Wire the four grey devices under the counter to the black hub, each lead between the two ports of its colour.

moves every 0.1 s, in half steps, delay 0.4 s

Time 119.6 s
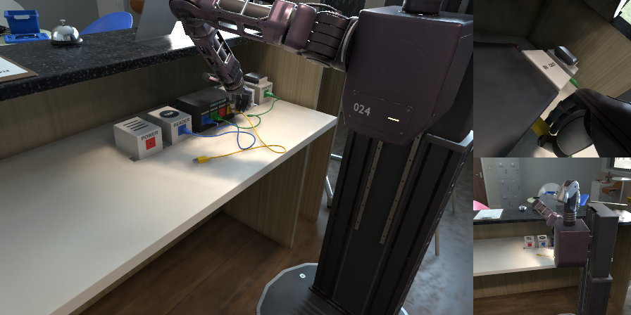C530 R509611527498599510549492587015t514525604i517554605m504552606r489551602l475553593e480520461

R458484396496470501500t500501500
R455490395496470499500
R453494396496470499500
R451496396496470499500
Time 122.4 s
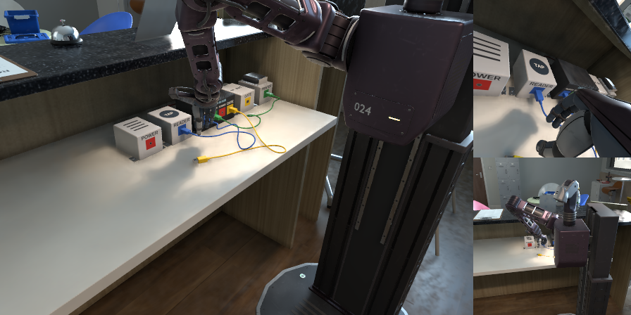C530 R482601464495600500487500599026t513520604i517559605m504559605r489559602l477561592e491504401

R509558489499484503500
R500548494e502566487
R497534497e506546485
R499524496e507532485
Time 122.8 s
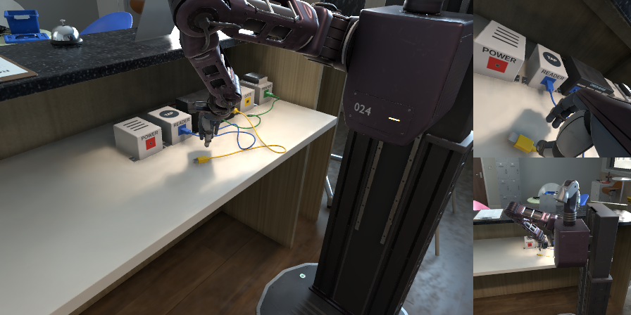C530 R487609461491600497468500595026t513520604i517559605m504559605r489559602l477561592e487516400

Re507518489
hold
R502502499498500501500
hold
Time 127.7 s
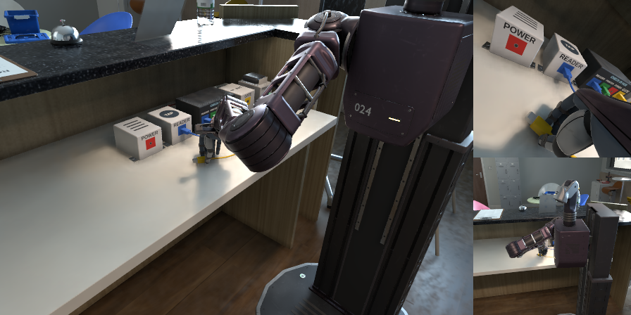C530 R487620459490599496460500592008t514527604i517551605m503545605r490543603l477543591e514562376

R493468530484528484500e423396565
R499468534487532488500e439406568
R507470538490534491500
R514474542495538493500
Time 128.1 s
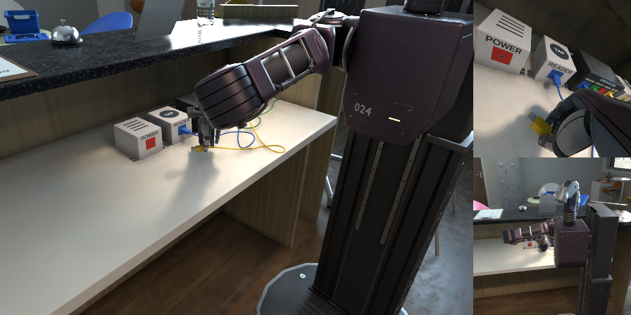C530 R485611463496599490473509596008t514527604i517551605m503545605r490543603l477543591e497540384

R519474542498538494500
R525474542501538496500e478450558
R527474541501538496500e482460553
R528478539502538495500e485466550
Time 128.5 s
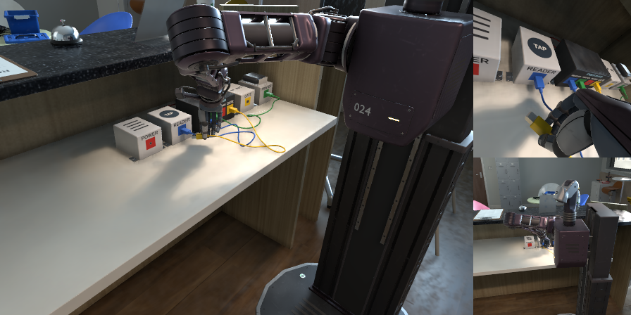C530 R486606469500598483494517598008t514527604i517551605m503545605r490543603l477543591e488527394

R526478538503536497500
R521484531503528497500
R515488520501518497500
R510494509501510497500
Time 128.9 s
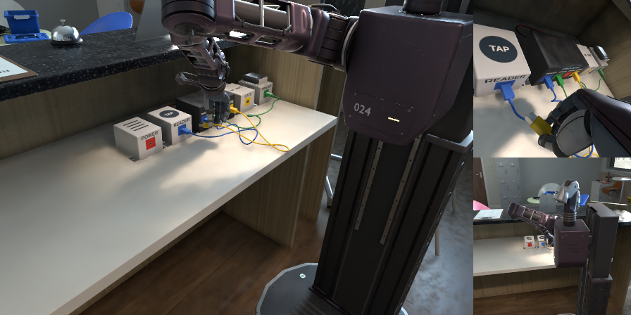C530 R490601477499598482520518596008t514527604i517551605m503545605r490543603l477543591e484516407

hold
hold
hold
hold
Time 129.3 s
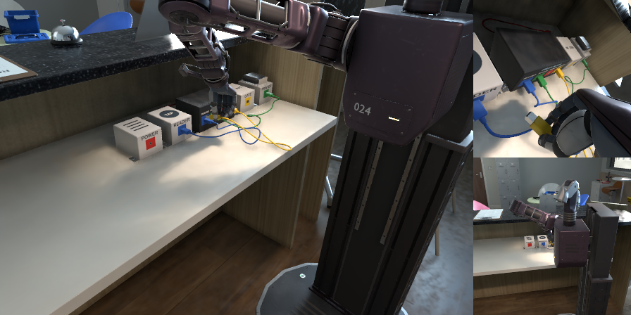C530 R494598483498599484537516591008t514527604i517551605m503545605r490543603l477543591e482512413

hold
R501500497
hold
R501500497
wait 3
B495500503
B487500507
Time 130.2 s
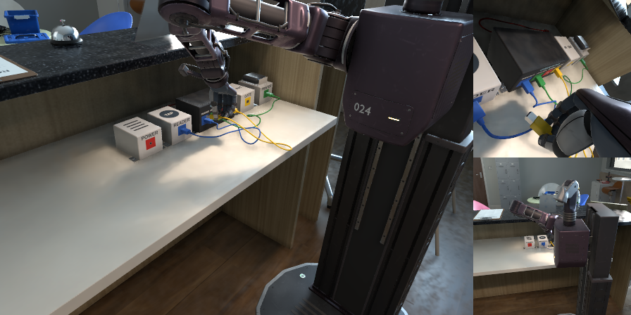C530 R494598483498599484538515591008t514527604i517551605m503545605r490543603l477543591e482513413

B477500513
B468500518
B459499523
B452499527
B446498530
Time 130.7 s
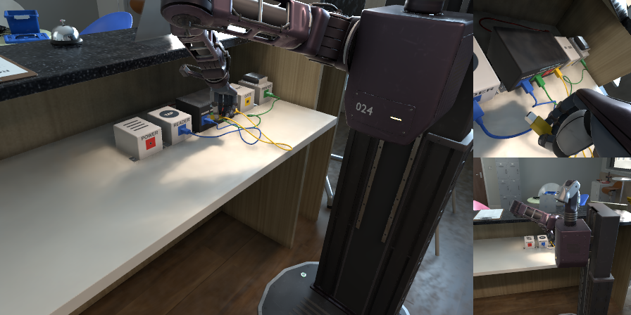C530 R495598483499599484537515592008t514527604i517551605m503545605r490543603l477543591e484513413

B440498533
B436498536
B433498538
B431498539
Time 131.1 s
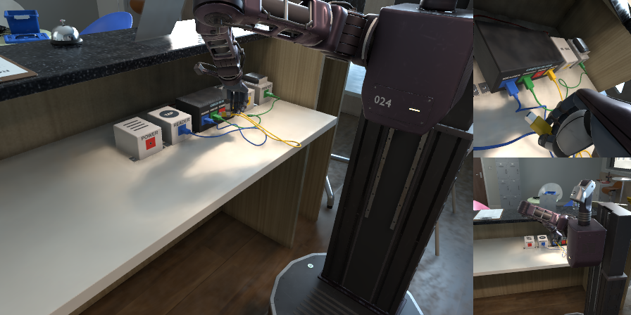C530 R504598490500599484530515594008t514527604i517551605m503545605r490543603l477543591e496513418

B431498539
B432498538
B434498537
B438498534
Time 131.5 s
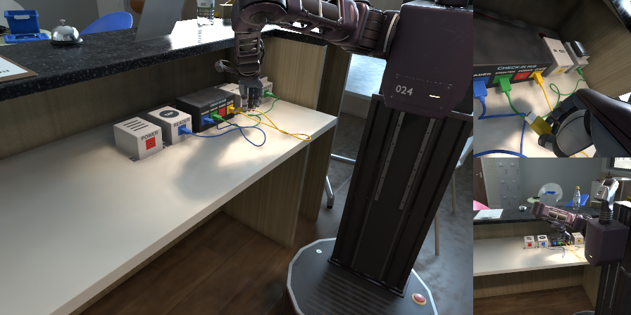C530 R516598500501599484519515597008t514527604i517551605m503545605r490543603l477543591e515513428

B442498532
B448498529
B455499526
B464499521
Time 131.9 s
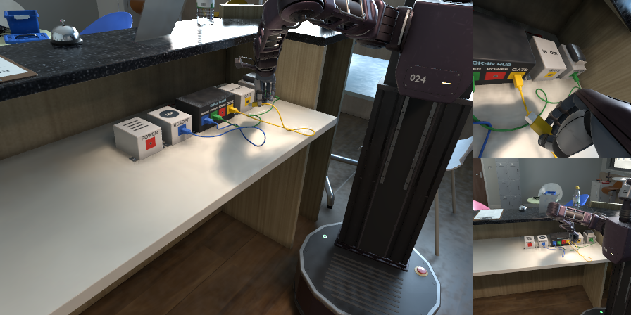C530 R528598513503599484508515598008t514527604i517551605m503545605r490543603l477543591e535513441

B473500516
B481500511
B490500505
hold
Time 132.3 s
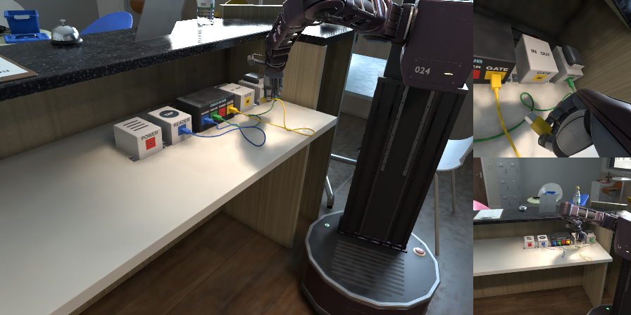C530 R535598523504599484500516599008t514527604i517551605m503545605r490542603l477543591e549513453

hold
hold
hold
hold
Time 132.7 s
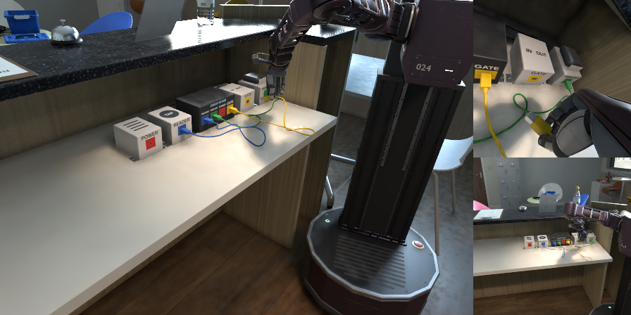C530 R537598526505599485497515599008t514527604i517551605m503545605r490543603l477543591e554513457

R503502503503506501500
R504504505505514502500
R506506506510524503500
R506508506512530504500
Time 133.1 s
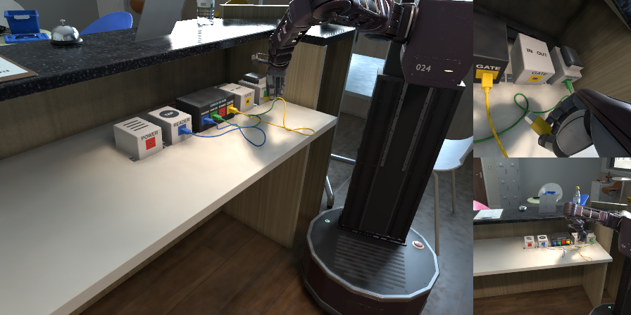C530 R537598526505599485497515599008t514527604i517551605m503545605r490543603l477543591e554513457

R505510509512534504500
R505512509511534502500
R504510511513536502500
R504510511515536501500
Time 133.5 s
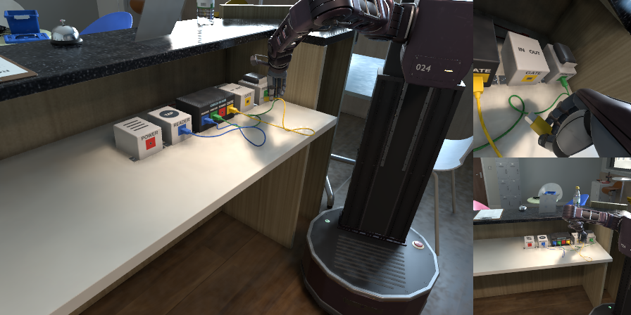C530 R537600527501599490511510599008t514527604i517551605m503545605r490542603l477543591e556519454

R502510512515536499500
R500512513513534500500
R495516517513532500500
R492522520512530498500
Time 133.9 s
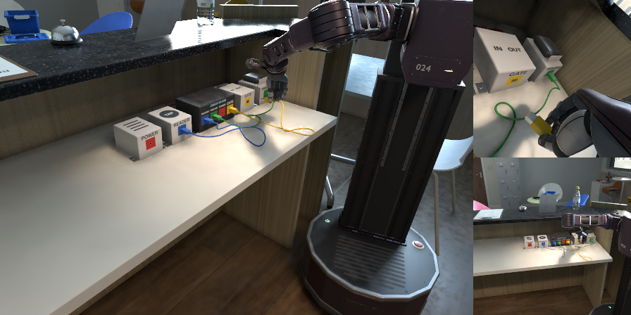C530 R538602529499600498532502595008t514527604i517551605m503545605r490542603l477543591e557528451

R486526520506520500500e479536524
R484526516e479522524
R491516510500502500500e486510515
hold
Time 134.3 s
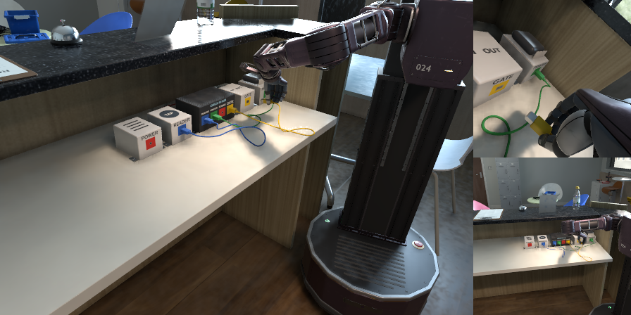C530 R537605532500600507553494585008t514527604i517551605m503545605r490542603l477543591e557539452

hold
hold
hold
R488508519503496503500
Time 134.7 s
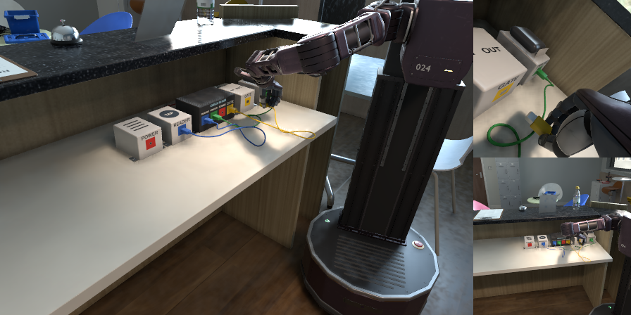C530 R535609535501600509558492581008t514527604i517551605m503545605r490542603l477543591e553545456

R475516538505494507500
R467516545505494507500
R467510539
R474504528503498501500
R481500519
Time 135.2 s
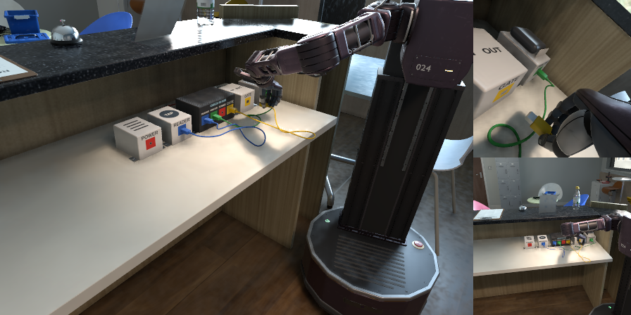C530 R534609536501599510558491581008t514527604i517551605m503545605r490542603l477543591e553545456

R487498511501498502500
R490498508
hold
R497500503
